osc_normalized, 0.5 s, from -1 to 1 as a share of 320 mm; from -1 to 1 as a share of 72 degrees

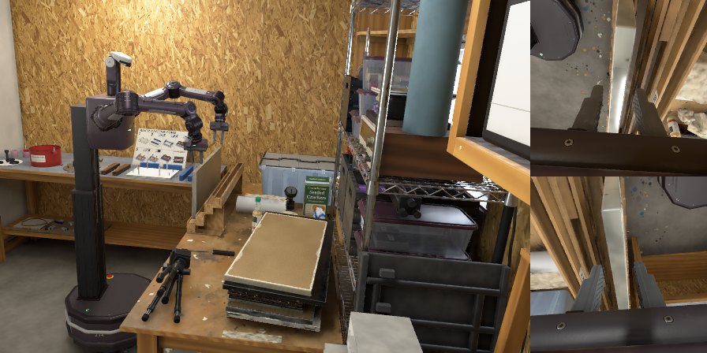R 518 -200 346, 4 34 -94, -99 12 0, 34. L 581 307 348, -4 -34 -94, 99 -12 0, 34. Base. Camera 777 -2277 861, 4 96 -27, 100 -3 6

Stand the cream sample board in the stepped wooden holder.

[-0.003, 0.007, 0.002, 0.000, 0.000, 0.000, 0.38, -0.004, 0.007, 0.000, 0.000, 0.000, 0.000, 0.38, 0.023, -0.044, -0.003]
